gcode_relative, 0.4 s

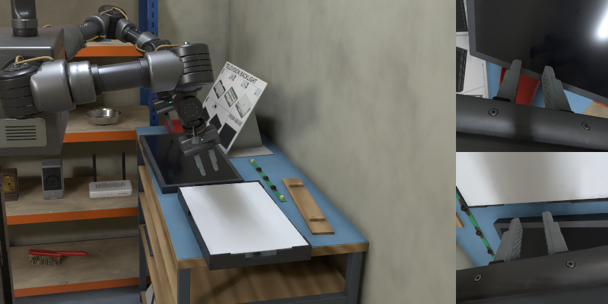R 535 6 906, 32 8 -94, -94 -8 -33, 29. L 490 437 907, 30 9 -95, -95 -7 -31, 30. Camera 263 -1584 1519, 19 93 -33, 98 -19 3

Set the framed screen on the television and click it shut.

T1 G91 G1 X-2.3 Y15.5 Z-25.0 A0.0 B-0.8 C0.4 S29.1
T2 G91 G1 X-6.9 Y38.4 Z1.3 A0.8 B-1.4 C0.1 S29.6
